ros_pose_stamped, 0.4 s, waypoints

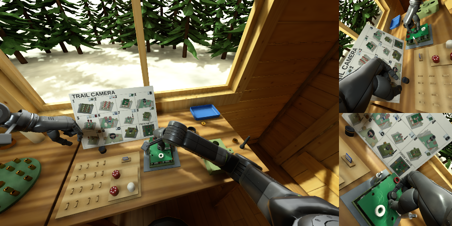R 436 -50 61, 0 0 -100, 96 28 0, 12, tips 15 27 124, 15 64 125, 7 45 62, -11 43 56, -22 42 51. L 456 291 173, 0 0 -100, -50 86 0, 6, tips 14 -31 124, 16 -62 125, 6 -43 74, -10 -40 66, -21 -39 60. Base. Camera 96 -17 565, 74 -17 -65, -22 -98 1
right_pose: {position: {x: 0.4360, y: -0.0503, z: 0.0615}, orientation: {x: 0.599, y: 0.801, z: 0.000, w: 0.000}}
right_gripper: {position: 0.0122}
right_thumb: {thumb_x: 0.0154, thumb_y: 0.0273, thumb_z: 0.1245}
right_index: {index_x: 0.0154, index_y: 0.0639, index_z: 0.1251}
right_middle: {middle_x: 0.0067, middle_y: 0.0451, middle_z: 0.0622}
right_ring: {ring_x: -0.0106, ring_y: 0.0426, ring_z: 0.0558}
right_little: {little_x: -0.0219, little_y: 0.0417, little_z: 0.0509}
left_pose: {position: {x: 0.4559, y: 0.2907, z: 0.1726}, orientation: {x: -0.260, y: 0.965, z: -0.001, w: 0.001}}
left_gripper: {position: 0.0065}
left_thumb: {thumb_x: 0.0145, thumb_y: -0.0313, thumb_z: 0.1238}
left_index: {index_x: 0.0158, index_y: -0.0623, index_z: 0.1255}
left_middle: {middle_x: 0.0061, middle_y: -0.0432, middle_z: 0.0742}
left_ring: {ring_x: -0.0101, ring_y: -0.0404, ring_z: 0.0660}
left_little: {little_x: -0.0210, little_y: -0.0389, little_z: 0.0596}
base: {forward: 0.0000, left: 0.0000, turn_left: 0.000}

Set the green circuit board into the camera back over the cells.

right_pose: {position: {x: 0.4372, y: -0.0514, z: 0.0616}, orientation: {x: 0.599, y: 0.801, z: 0.000, w: 0.000}}
right_gripper: {position: 0.0000}
right_thumb: {thumb_x: 0.0174, thumb_y: 0.0447, thumb_z: 0.1199}
right_index: {index_x: 0.0174, index_y: 0.0477, index_z: 0.1203}
right_middle: {middle_x: 0.0067, middle_y: 0.0452, middle_z: 0.0621}
right_ring: {ring_x: -0.0103, ring_y: 0.0425, ring_z: 0.0558}
right_little: {little_x: -0.0210, little_y: 0.0402, little_z: 0.0522}
left_pose: {position: {x: 0.4560, y: 0.2912, z: 0.1720}, orientation: {x: -0.261, y: 0.965, z: -0.001, w: 0.001}}
left_gripper: {position: 0.0061}
left_thumb: {thumb_x: 0.0146, thumb_y: -0.0311, thumb_z: 0.1239}
left_index: {index_x: 0.0157, index_y: -0.0619, index_z: 0.1254}
left_middle: {middle_x: 0.0058, middle_y: -0.0433, middle_z: 0.0736}
left_ring: {ring_x: -0.0102, ring_y: -0.0404, ring_z: 0.0643}
left_little: {little_x: -0.0207, little_y: -0.0390, little_z: 0.0597}
base: {forward: -0.0003, left: 0.0002, turn_left: 0.000}
